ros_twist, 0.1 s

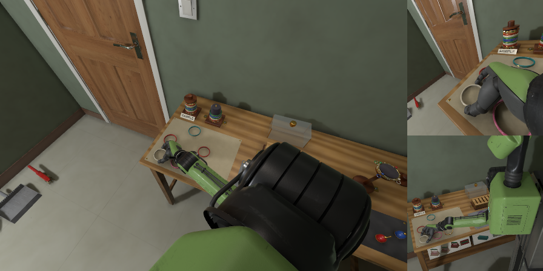R 537 -226 14, 55 46 -70, 64 -77 0, 41, tips 15 8 125, 15 85 125, 7 44 68, -10 41 61. Base. Head -46 54. Camera 101 -53 735, 41 -43 -80, -72 -69 0

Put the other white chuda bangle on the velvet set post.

twist: {linear: {x: 0.002, y: 0.003, z: 0.013}, angular: {x: 0.00, y: 0.00, z: 0.00}}
gripper: {position: 0.027}
thumb: {thumb_x: 0.000, thumb_y: 0.000, thumb_z: 0.000}
index: {index_x: 0.000, index_y: 0.000, index_z: 0.000}
middle: {middle_x: 0.000, middle_y: 0.000, middle_z: 0.000}
ring: {ring_x: 0.000, ring_y: 0.000, ring_z: 0.000}
cmd_vel: {linear: {x: 0.000, y: 0.000}, angular: {z: 0.00}}
head: {pan: 0.00, tilt: 0.00}
